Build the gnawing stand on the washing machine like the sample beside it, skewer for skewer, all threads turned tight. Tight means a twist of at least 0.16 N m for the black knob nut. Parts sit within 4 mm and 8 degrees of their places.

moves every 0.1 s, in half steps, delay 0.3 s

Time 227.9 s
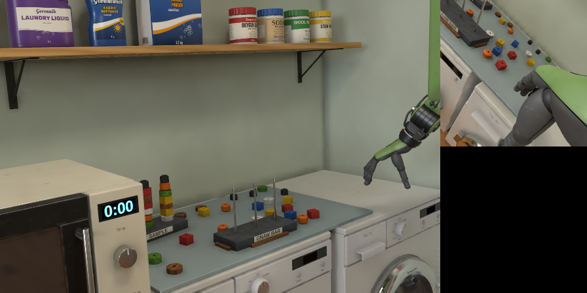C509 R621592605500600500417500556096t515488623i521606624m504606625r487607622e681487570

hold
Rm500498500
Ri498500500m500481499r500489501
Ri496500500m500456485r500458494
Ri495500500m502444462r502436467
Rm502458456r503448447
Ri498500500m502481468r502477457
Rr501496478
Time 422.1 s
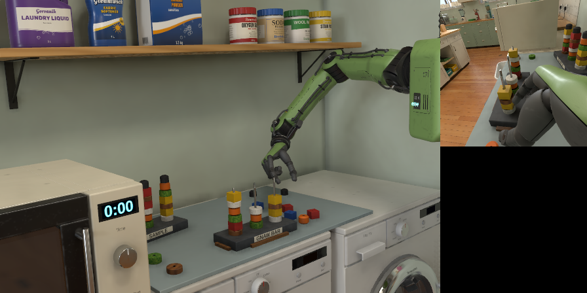C509 R549592622533575442416496446032t515515624i515579625m507543574r490540566e601505669

R548544509507498501500
R533530507506500500500
R517516502
R506504500
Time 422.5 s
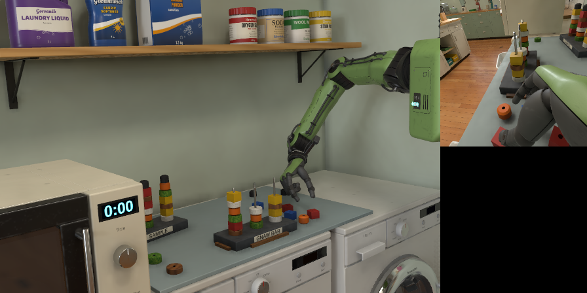C509 R563606625534578447416499445032t515515624i515579625m507543574r490540566e606511671

hold
hold
hold
R503506497500508500500t500504500i500496500
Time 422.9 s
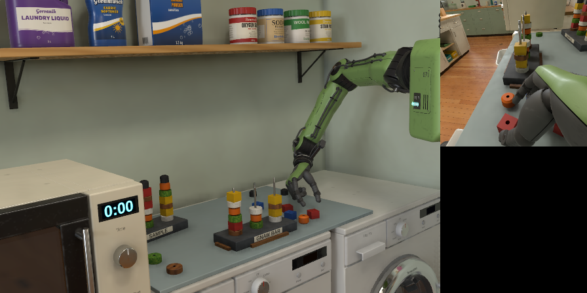C509 R567609626534578448416500445032t515515624i515579625m507543574r490540566e608513671

R507514495498516499500t500505500i500495500
R510522495497524500500t500505500i500495500
R510526495497530500500t500504500i500495500
R507528495498530499500t500504500i500495500
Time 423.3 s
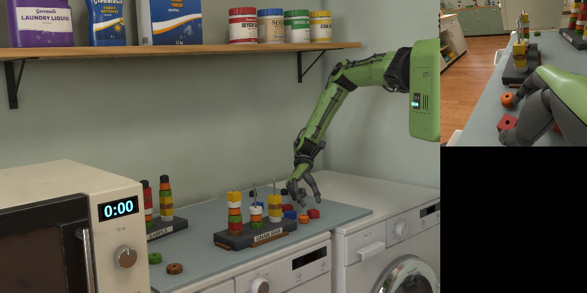C509 R567610625532578447414500448029t515516624i515577625m507543574r490540566e609513672

R504526498500528500500i500495500
R501520498500522500500t500503500i500495500
R500514500500514500500t500503500i500495500
R502508501500508500500t500504500i500495500
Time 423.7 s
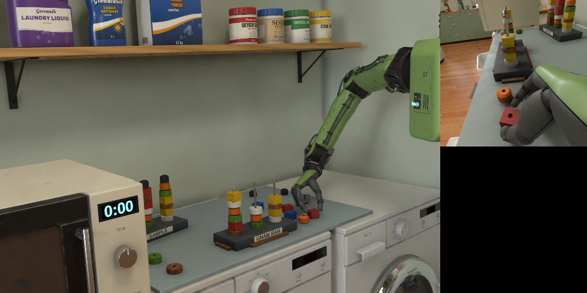C509 R568616624521577440405500468021t515521624i515571625m507543574r490540566e619520673

Ri500495500
Rt500501500i500497499
Rt500507498i501491497m500500499r500500499
Rt501514496i502485495m500500497r500500497
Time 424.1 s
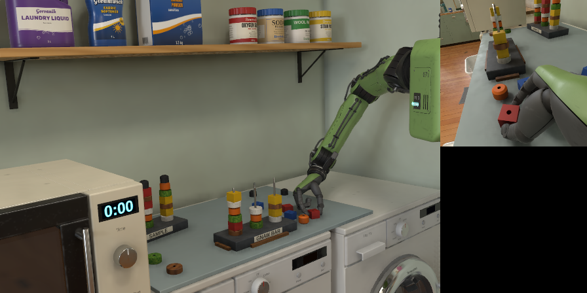C509 R568618624515577438403500477016t515524624i515566626m507543574r490540566e626525672

Rt501517496i502484495
Rt501517496m500500497r500500497
Rm500500497r500500497
Ri503484495m500500497
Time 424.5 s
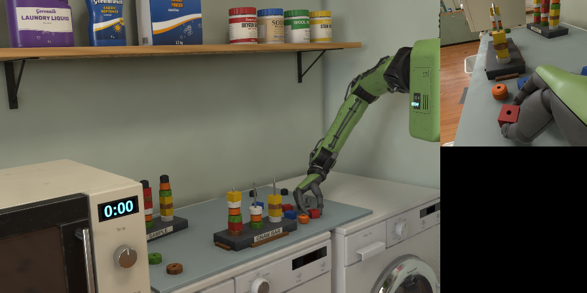C509 R568618624515577438403500477014t515525624i515564625m507544572r490540564e626525672

Rm500500497r500501497
hold
R498496499500498500500m500500497r500501497
R498484499500484500500
R494470500500470500500m500500497r500501498
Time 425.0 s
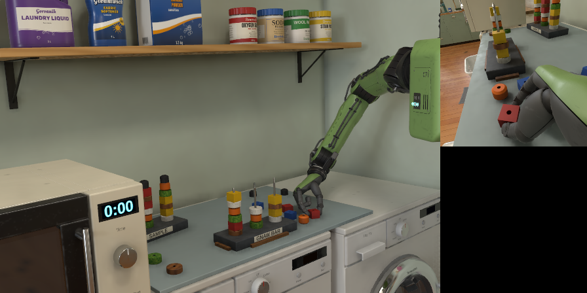C509 R568618624515577438403500477014t515525624i516564625m507544568r490540560e626525672

R478454507500462500500
R460440516500462500500
R440436530499476502500m500501499r500501499
R424434543499494502500
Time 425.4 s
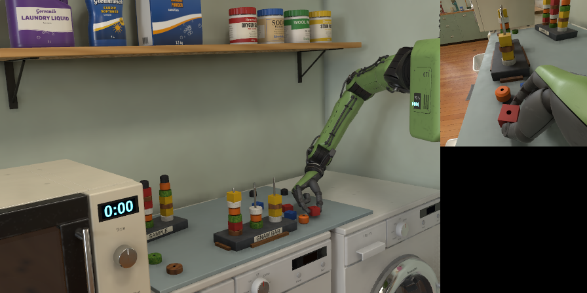C509 R568615624522577440406500466014t515525624i516564625m507544565r490542557e620521673

R419434552499504502500
R420432553500508503500
R428436547503510503500
R439440540503508503500
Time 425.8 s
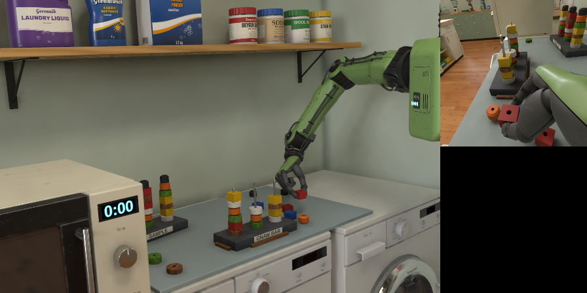C509 R556602631531577445413499450014t515525624i516564625m507545563r490543556e606510671

R456452530503508503500
R470466522503506503500
R484482513
hold
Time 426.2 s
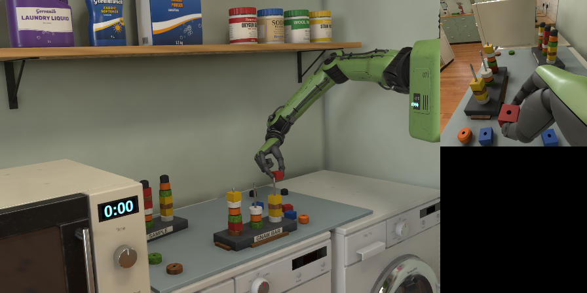C509 R540588641527578444411498455014t515525624i516564625m507545563r490543556e601505669

hold
R501500498
hold
hold
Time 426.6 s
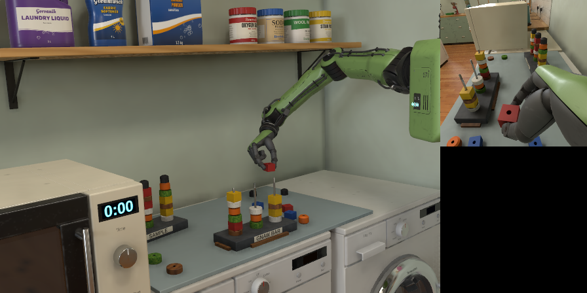C509 R536583645524579444410498457014t515525624i516564625m507545563r490543556e600503669

R501500498
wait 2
B500500501
Rt503517496 B500500509
B500500525
R500500497 B500500542
B500500555
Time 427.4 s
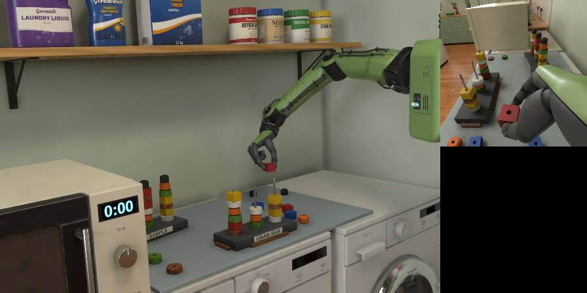C509 R536583644525579444410498457014t515525624i516564625m507545563r490543556e600503669

R497498495 B500500563
B500500567
B500500564
R503500500 B500500557
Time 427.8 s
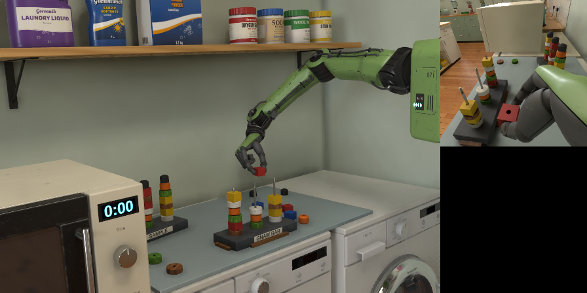C509 R524583628532579448416498445014t517526624i516564625m507545563r490543556e587504662

Rt501516495 B500500544
B500500529
B500500512
R502500504
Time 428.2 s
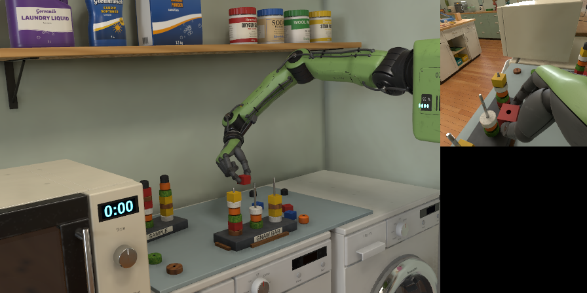C509 R512583602541579455428498431014t517526624i516564625m507545563r490543556e566503647

hold
hold
hold
hold
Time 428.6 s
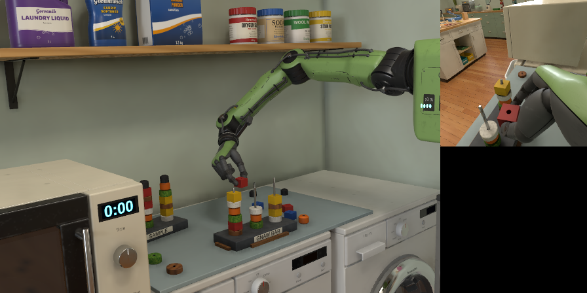C509 R510583598542579456430498428014t517526624i516564625m507545563r490543556e561503643

R502490491498496499500
R504480483500492497500t500516496
R505474475500488494500
R505472475500488494500
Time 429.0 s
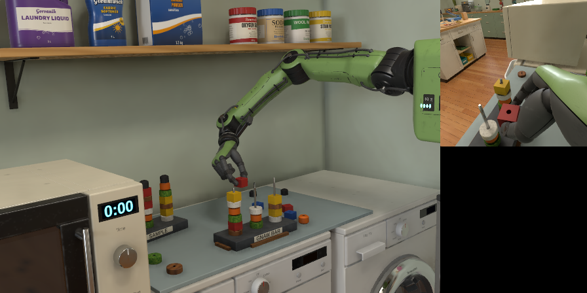C509 R510583598543579456430498428014t517526624i516564625m507545563r490543556e562503643

R505476478500490497500
R505482485500492497500
R504490493
hold
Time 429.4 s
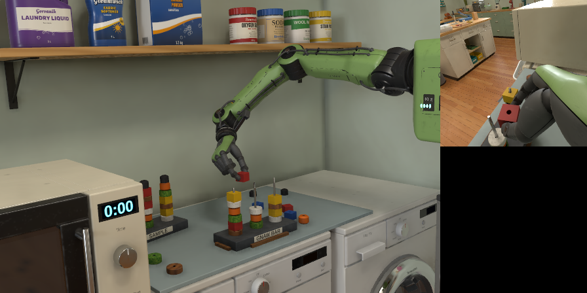C509 R511578593549578460437500423014t516526624i516564625m507545563r490543556e559500640

hold
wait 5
R509500492500494500500
R519502484500486500500
R525504480500484500500
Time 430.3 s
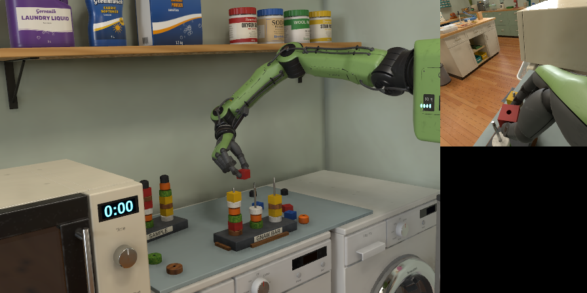C509 R512576592550577461439500421014t516526624i516564625m507545563r490543556e558498639

R527504481500482500500
R523502485500484500500
R518502489500490500500
R509504492
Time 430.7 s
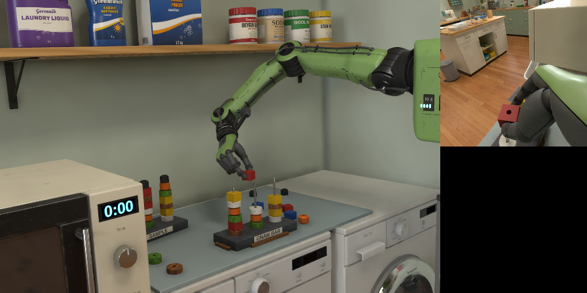C509 R516577589554577466446500416014t516526624i516564625m507545563r490543556e557497638

R504504498
R502506501500504500500
R500508500500506500500
R500508500500506500500
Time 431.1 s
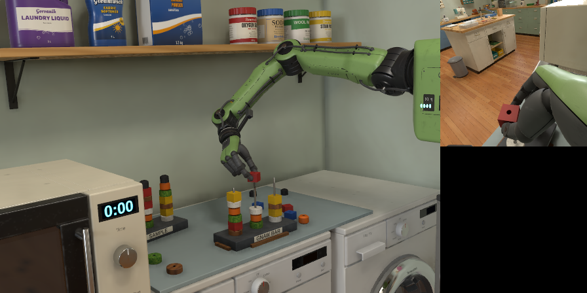C509 R519577587556577469452500412014t516526624i516564625m507545563r490543556e556496636

R500508500500504500500
R500506500
R500502500500502500500
hold
